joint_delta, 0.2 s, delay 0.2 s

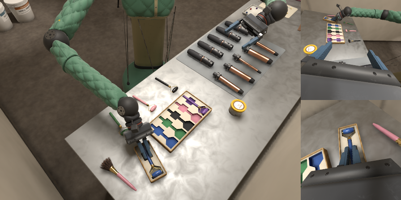R joints 73 25 -83 75 -134 39 38, 1059 1 27, 71 37 -60, 46 -89 0, 11. L joints -14 72 24 125 -57 54 -42, 597 403 244, 40 -83 -39, -89 -45 4, 110. Torso joints 645. Camera 1362 14 835, -58 0 -81, 0 100 0

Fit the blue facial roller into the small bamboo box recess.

R501500500500501501499515
